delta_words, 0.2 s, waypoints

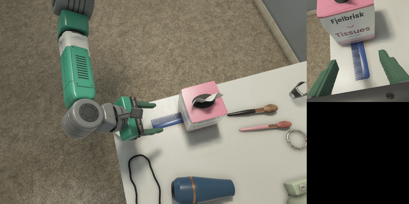R -25 571 156, 70 69 19, 26 0 -97, 70. Camera 684, -5 94 34, 100 5 0

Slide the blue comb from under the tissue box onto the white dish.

R down 41 tipaway 0
